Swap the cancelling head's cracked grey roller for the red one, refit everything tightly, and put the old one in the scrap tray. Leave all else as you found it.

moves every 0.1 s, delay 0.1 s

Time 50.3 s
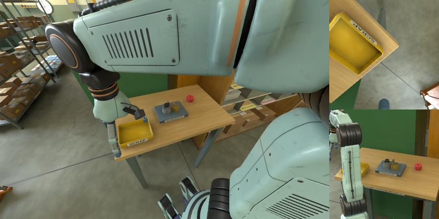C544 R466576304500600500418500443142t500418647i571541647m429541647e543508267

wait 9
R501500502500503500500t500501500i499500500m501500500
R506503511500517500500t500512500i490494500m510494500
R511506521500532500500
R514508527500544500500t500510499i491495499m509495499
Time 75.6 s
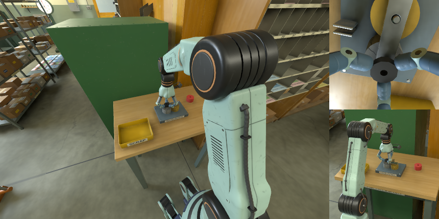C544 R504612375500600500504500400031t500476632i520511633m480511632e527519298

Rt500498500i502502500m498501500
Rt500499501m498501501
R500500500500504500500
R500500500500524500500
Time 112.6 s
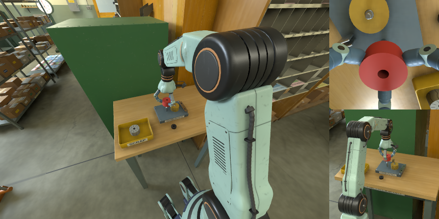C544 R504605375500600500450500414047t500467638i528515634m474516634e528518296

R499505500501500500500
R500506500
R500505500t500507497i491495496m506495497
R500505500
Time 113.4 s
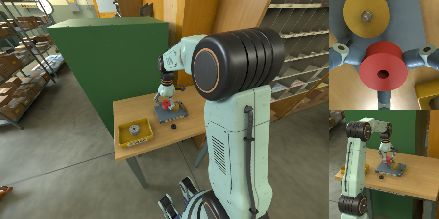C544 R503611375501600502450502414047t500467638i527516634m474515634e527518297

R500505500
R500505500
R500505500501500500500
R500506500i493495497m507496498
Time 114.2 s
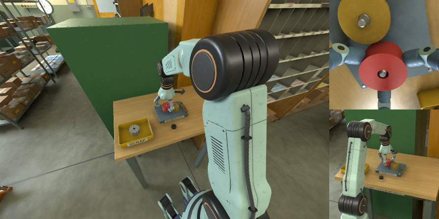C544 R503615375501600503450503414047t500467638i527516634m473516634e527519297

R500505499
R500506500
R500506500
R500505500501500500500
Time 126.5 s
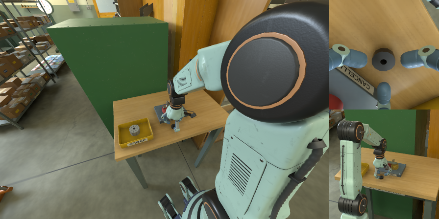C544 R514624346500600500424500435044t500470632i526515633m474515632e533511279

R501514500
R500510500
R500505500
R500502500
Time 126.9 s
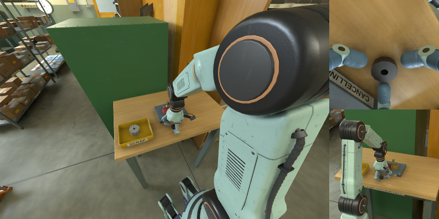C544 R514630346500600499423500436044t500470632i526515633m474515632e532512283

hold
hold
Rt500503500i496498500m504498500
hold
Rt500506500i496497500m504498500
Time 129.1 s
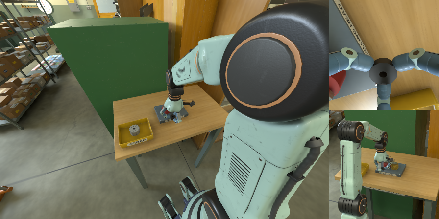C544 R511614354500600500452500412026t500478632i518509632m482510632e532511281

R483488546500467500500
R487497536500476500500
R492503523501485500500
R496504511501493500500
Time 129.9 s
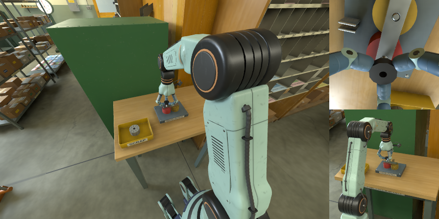C544 R503609375500600500504500400026t500478632i518509632m482510632e527519297

R500500500500500500500
hold
hold
R501502499
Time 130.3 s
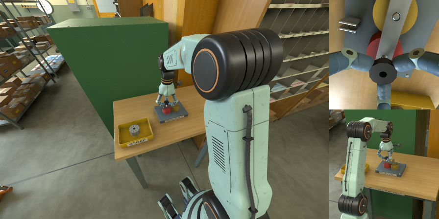C544 R503609375500600500504500400026t500478632i518509632m482510632e528519297

R501504499
R501505500
R500506500
R500506500
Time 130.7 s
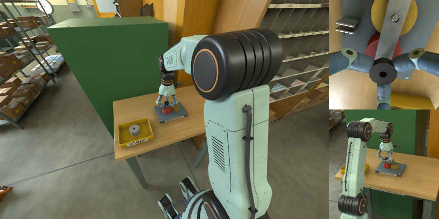C544 R504610375500600500504500400026t500478632i518509632m482510632e527519297

R500506500
R500504500
hold
hold
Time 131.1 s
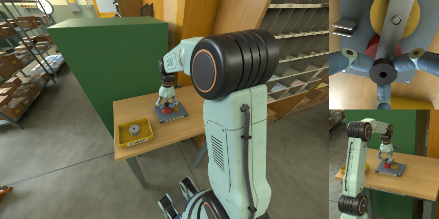C544 R504613375500600500504500400026t500478632i518509632m482510632e527519298

R500501500500524500500
R500501500500549500500
R500501500500558500500
R500501500499559500500
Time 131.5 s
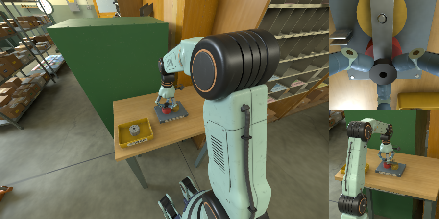C544 R504613375500600501469501405026t500478631i518509632m482510632e527519298

R500501500499559501500i490496495m509494495
R501501500500559501500
R501500500500559500500
R501501500499559500500
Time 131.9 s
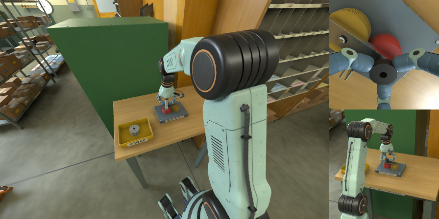C544 R504613375500600500407500464026t500478631i518509632m482510632e527519298

R501501500500560500500
R501501500500560500500
R501501499500560500500
R501501499500559501500
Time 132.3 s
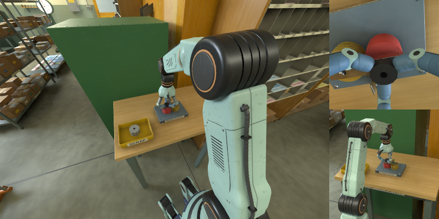C544 R504613375500600501413500550026t500479631i518510632m482510632e527519298

R501501499500559501500
R501501499499559501500
R501501499499560500500
R501501499500559500500
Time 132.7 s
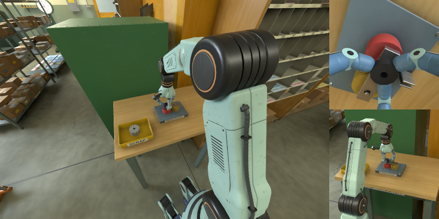C544 R504613375500600500484500599026t500479631i518510632m482511632e527519298

R500501499500560500500
R500501499500560501500
R500501499500559501500
R500501499500559500500
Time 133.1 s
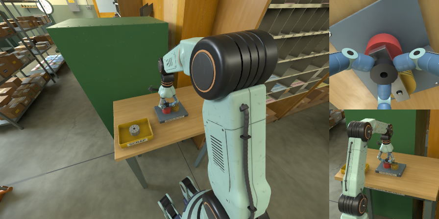C544 R504613375500600500567500574026t500479631i518510632m482511632e527519298

R500501499500559500500
R500501499500560501500
R500501499500560501500
R500501499499559500500
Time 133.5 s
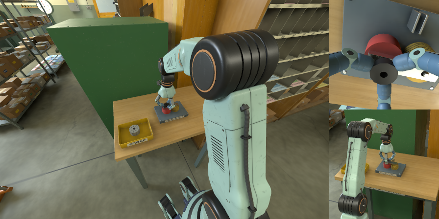C544 R504613375500600501600500495026t500479631i518510632m482510632e527519298

R500501499499559500500
R500501500500556500500
R500501500500534500500
R500501500500512500500
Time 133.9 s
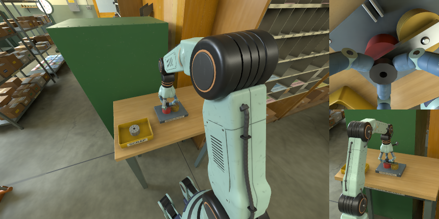C544 R504613375500600500561500420026t500478631i518509632m482510632e527519298

R500501500500502500500
hold
Rt500504498i492497496m507495496
Rt500502499i497499499m502498499
Rt500499500i501500500m499500500
Rt500497500i503502500m498502500
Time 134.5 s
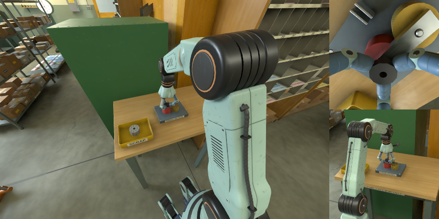C544 R504613375500600500551500414027t500478632i518509632m482510632e527519298

Rt500496500i504502500m497502500
Rm497502500
Ri503502500
Rm498501500
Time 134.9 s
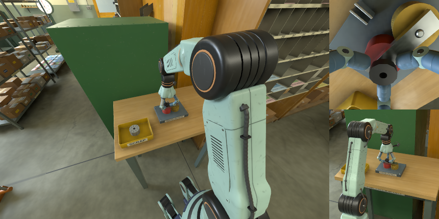C544 R504613375500600500552500414034t500474632i522511632m479512632e527519298

R500500500500496500500t500500501
R500500500500475500500t500500501i500501501m499501501
R500499500500453500500
R500499500500443500500i500501500
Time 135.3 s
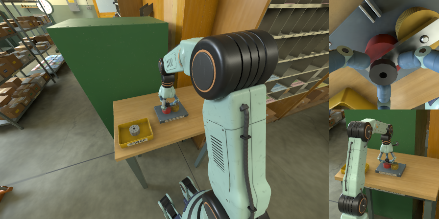C544 R504613375500600500579500439037t500473633i523513633m477513633e527519298

R500500500500441500500
R500500500501440500500
R500500500501440500500
R500500500500441500500
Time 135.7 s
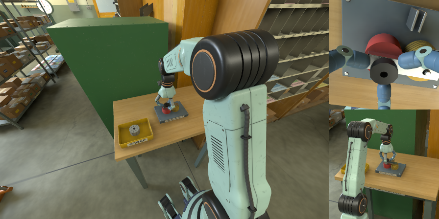C544 R504613375500600501599500512038t500473633i523513632m477514633e527519298

R500500500500441500500
R500499500500440500500
R500499500500440499500
R500500500500441499500
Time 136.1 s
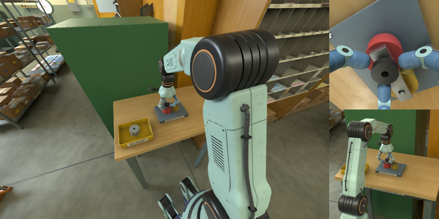C544 R504613375500600500553500585038t500473633i523513632m477514633e527519298

R500500500500441500500
R500500500500440500500
R500500500500440500500
R500500500500441500500
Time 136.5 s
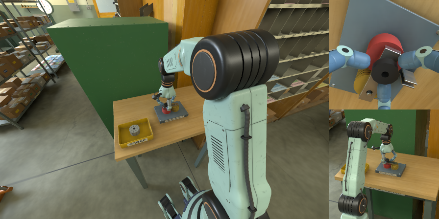C544 R504613375500600500466500594038t500473633i523513632m477514633e527519298

R500500500500441500500
R500500500500440500500
R500500500500440499500
R500499500501440499500
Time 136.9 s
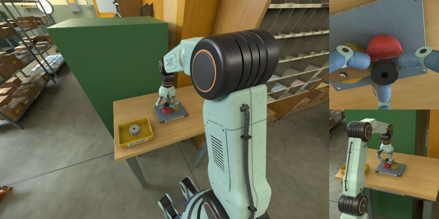C544 R504613375500600500406500533038t500473633i523513632m477514633e527519298

R500499500500441500500
R500500500500440500500
R500500500500440500500
R500500500500440500500
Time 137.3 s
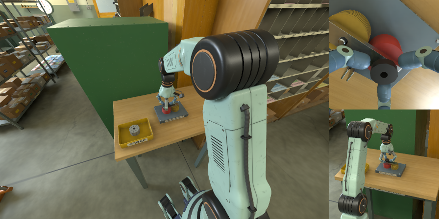C544 R504613375500600500422500438038t500473633i523513632m477514633e527519298

R500500500500444500500
R500500500501465500500
R500500500501488500500
hold
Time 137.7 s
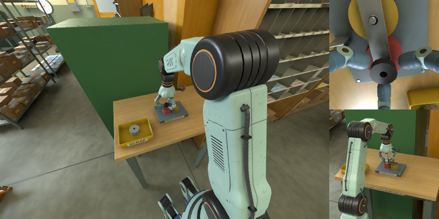C544 R504613375500600500465500406038t500473633i523513632m477514633e527519298

hold
Rt500505500i496498500m504497500
hold
Ri496498500m505497500
Rt500498500i496498500m505497500
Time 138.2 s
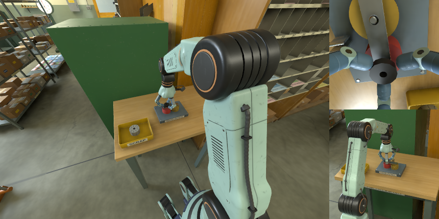C544 R504613375500600501465500406031t500477633i520512632m480512633e527519298

Ri496498500m500500499
Ri498499500
R500500500t500503499i497498498m505497497
Rt500507497i493496495m510495495
Rt500509496i490494493m513493493
Rt500505498i493496496m509495496
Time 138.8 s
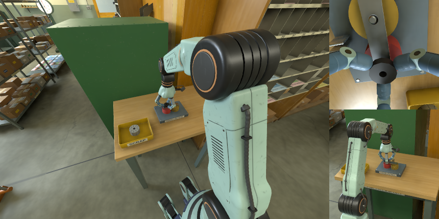C544 R504613375500600501465500406027t500477632i518510632m481510632e527519298

R500499500500504500500t500504498
R500499500500525500500
R500500500499547500500i493497496m508496495
R501500500499558500500m508495494
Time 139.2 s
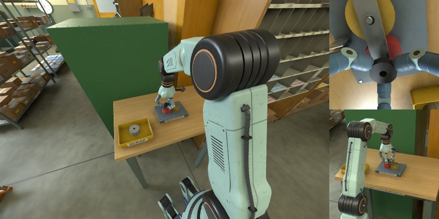C544 R504613375500600501442500418026t500478632i518509632m482511633e527519298

R501500500500560500500t500505497i491497495m509494494
R501500500500559500500t500506496i490496494m510493493
R501499500500559500500m511493493
R501499499500560501500t500506497i490495494
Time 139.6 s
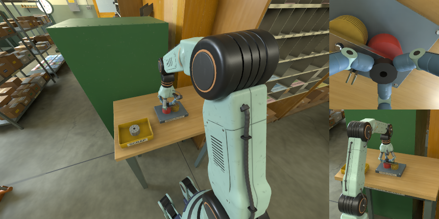C544 R504613375500600500402500482026t500478632i518510632m482511632e527519298

R501499499500560501500
R501500499499560500500m511492493
R501500499499560500500
R501499499500560500500
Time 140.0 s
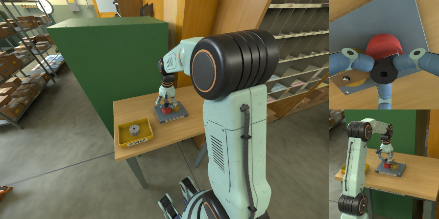C544 R504613375500600500425500566026t500479631i518510632m482511632e527519298

R501499499500560500500
R500500499500560501500
R500500499500560501500i489496494m510492493
R500499499500559500500
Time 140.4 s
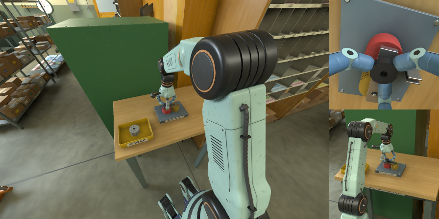C544 R504613375500600500505500600026t500479632i518510632m483511632e527519298

R500499499500560500500
R500500499500560500500
R500500499500560501500
R500499499500560501500
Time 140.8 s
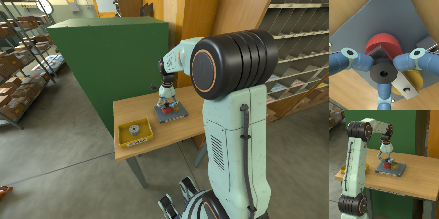C544 R504613375500600500581500559026t500478632i518510632m483511632e527519298

R500499499500560500500
R500500499500560500500
R500500499500560500500
R500499499500560500500
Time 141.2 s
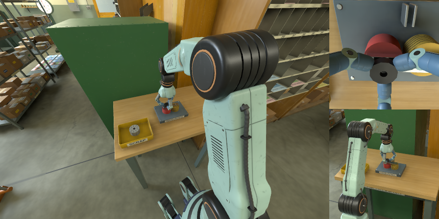C544 R504613375500600500596500473026t500478632i518510632m483511632e527519298

R500499500500555500500
R500500500500535500500
hold
R500499500500502500500t500505497i490498495m508494494
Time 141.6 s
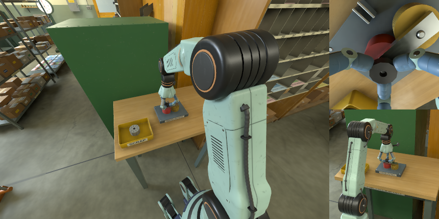C544 R504613375500600500552500415026t500478632i518510632m482510632e527519298

Rt500503498i492499496m507494495
Rt500503499i494499497m505496497
Rt500501500i498499499m502499499
Rt500499500i501500500m500501500
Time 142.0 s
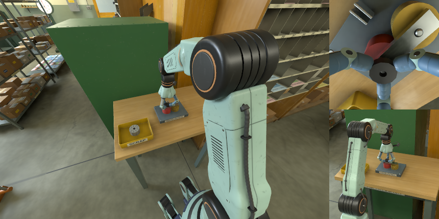C544 R504613375500600500551500414026t500477632i518510632m482510632e527519298

Rt500497500i503501500m498502500
Rt500496500i504502500m497502500
hold
Rm497501500
Ri502501500m498501500
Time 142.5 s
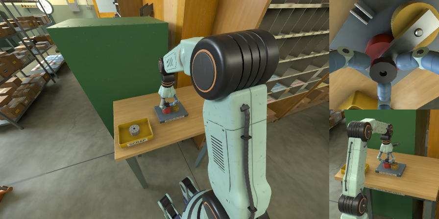C544 R504613375500600500551500414034t500474632i522512632m479512633e527519298

Ri501501500
hold
R500500500500496500500
R500500500500475500500
R500500500500453500500
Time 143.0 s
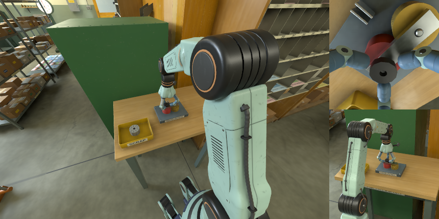C544 R504613375500600500553500415037t500473632i523513632m477513633e527519298

R500500500500442500500
R500500500500441500500
R500500500500441500500
R500500500500440500500
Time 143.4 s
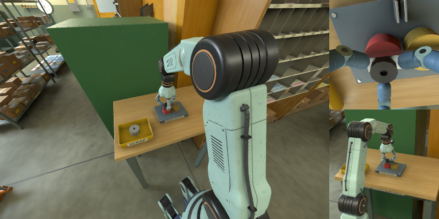C544 R504613375500600500599500488038t500473632i523513632m477513633e527519298

R500500500500440500500
R500500500500441500500
R500500500501440500500
R500500500501441500500
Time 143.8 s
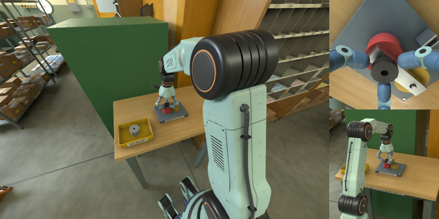C544 R504613375500600500571500570038t500473632i523513632m477513633e527519298

R500500500500440500500
R500500500500440499500
R500500500500440499500
R500500500500440500500
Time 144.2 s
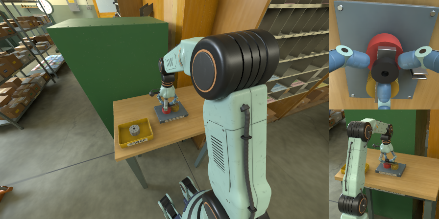C544 R504613375500600500501500600038t500473632i523513632m477513633e527519298

R500500500500440500500
R500500500500440500500
R500500500500441500500
R500500500500441499500
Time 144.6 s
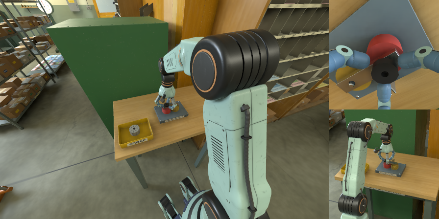C544 R504613375500600500416500554038t500473632i523513632m477513633e527519298

R500500500500440499500
R500500500500440500500
R500499500500440500500
R500499500500441500500
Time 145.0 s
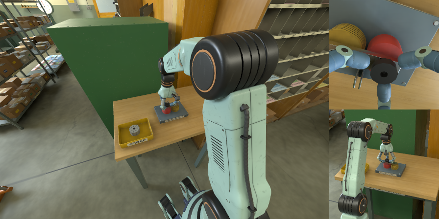C544 R504613375500600500405500468038t500473632i523513632m477513633e527519298

R500500500500441500500
R500500500501445500500
R500500500501465500500
R500500500500488500500
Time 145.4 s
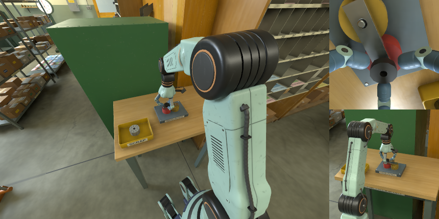C544 R504613375500600500459500409038t500473632i523513632m477513633e527519298

hold
R500500500
Rt500506500i496498500m505497500
hold
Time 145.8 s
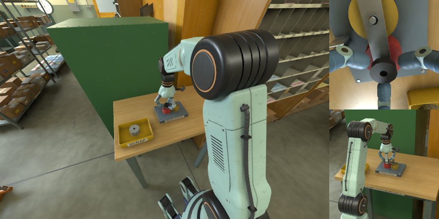C544 R504613375500600500463500407037t500473632i523513632m477513633e527519298

Ri496498500
Rt500498500i496498500m500500499
Ri496498500m500500499
Rt500501499i498499499m504498498
Rt500505498i494497496m508495496
Ri495497496
